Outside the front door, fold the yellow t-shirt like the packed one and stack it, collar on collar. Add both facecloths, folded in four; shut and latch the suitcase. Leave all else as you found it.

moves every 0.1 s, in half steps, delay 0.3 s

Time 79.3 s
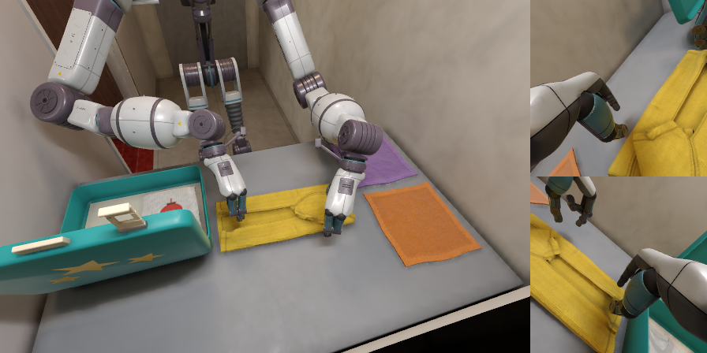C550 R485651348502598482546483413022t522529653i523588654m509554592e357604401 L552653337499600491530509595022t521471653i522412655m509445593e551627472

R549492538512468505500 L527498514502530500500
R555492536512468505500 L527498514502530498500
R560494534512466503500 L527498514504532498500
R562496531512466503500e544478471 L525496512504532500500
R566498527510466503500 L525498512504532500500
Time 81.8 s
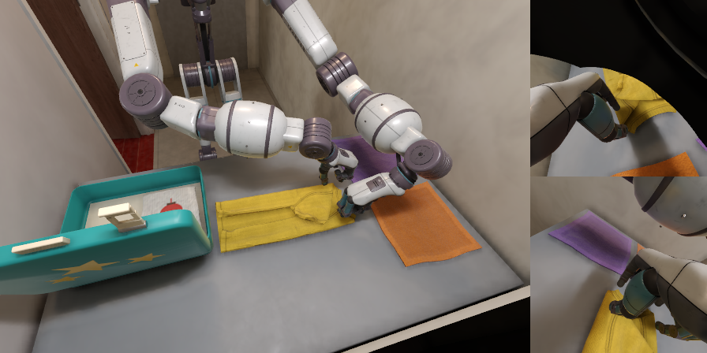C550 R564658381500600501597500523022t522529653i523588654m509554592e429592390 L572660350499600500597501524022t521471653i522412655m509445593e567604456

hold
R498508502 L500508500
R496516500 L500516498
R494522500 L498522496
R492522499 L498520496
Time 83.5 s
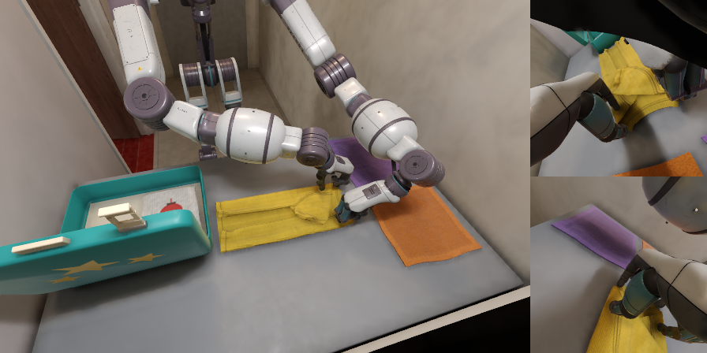C550 R562665381500600500597500524022t522529653i523588654m509554592e428595392 L572666349500600500597501524022t521471653i522412655m509445593e565605455

R500506500 L500506500
R500506500 L500506500
L500506500
hold
hold
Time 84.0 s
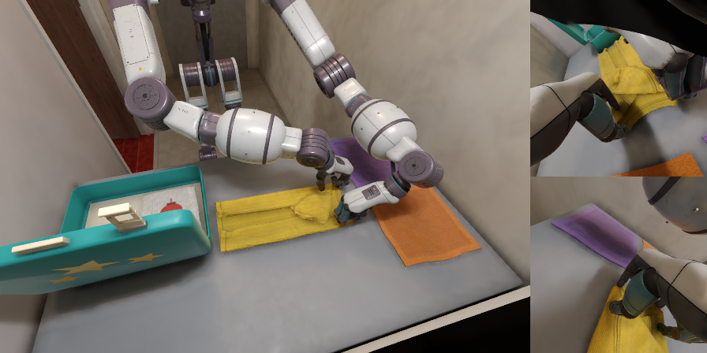C550 R562666381500600500597500524022t522529653i523588654m509554592e429595393 L572667349499600500597501524022t521471653i522413655m509445593e564605455

hold
Rt500502500 Lt500498500
R498506498t500506500i500497501 L500506500t500495500i500504501
R496504498 L496506498t500495500
R494504498i500496500 L494504498t500495500i501505500
R494506498t500505500i500494500 L496506498t500495500i501506500
R494506498t500504500i501493500 L496506500t500496500i501506500
R494506498t500504500 L496506500t500496500
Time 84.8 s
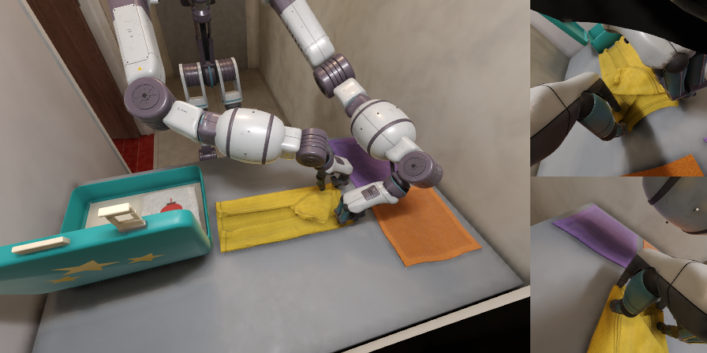C550 R561666381499600500597501524016t521533653i523585655m509554592e428596392 L571667349499600499597501524014t522466653i523418655m509445593e564605454

R492506497t500505500i501494500 L496506500t500495500i501506500
R492506495i500494500 L496506498t500495500i501506500
R494506496t500504500i500494500 L494506498t500495500i501506500
R494506498t500504500i501493500 L494506500t500495500i501507500
R494506498t500504500i501493500 L496506500t500494500i501507500
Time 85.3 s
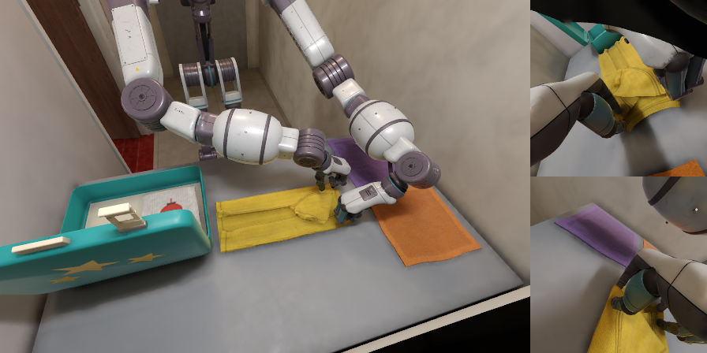C550 R560666381500600500597500524005t521540653i524576655m509554592e426596392 L569667349499600500597501524004t522460654i524425655m509445593e564605454

R494506498t500504500i501493500 L496506500t500494500i501507500
Rt500504500i501492499 Lt499494500i501507499
R498508498t500505500i501491498 Lt499494499i501507498
Rt500505500 L500506500t499493499i500504499
Rt500504499 Lt500492498i501508498
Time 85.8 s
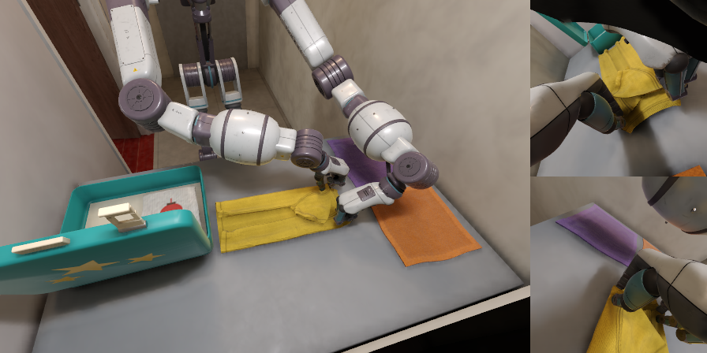C550 R559666380500600500597500524000t522545653i524570656m509554592e425596392 L568667348499600500597501524000t522454654i525432656m509445593e563606455

R498506500t501514496i503484495m500500498 L500508500t501484495i503518494m500500497
Rt502523491i505475490m500499496 Lt503475490i505527489m500501496
Rt502527489i505472487 Lt503472488i506530487
Ri505472488m500500496 Lm500500496
Rm500500496 Lm500500496
Rm500500496 Lt503471489m500500496
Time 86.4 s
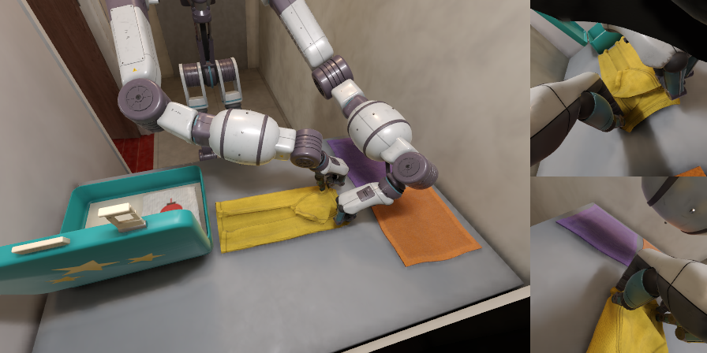C550 R558666380500600500597500524000t522546654i525565655m509554591e425596392 L568667348499600500597501524000t521453654i525434655m509445591e563606455

Rt503526490m500500496 Lm500500496
Rm500500496 Lm500500496
R502504500m500500496 L504504500m500500496
R508498501 L510498503m500500496
R514490503m500501498 L514490503m500499497
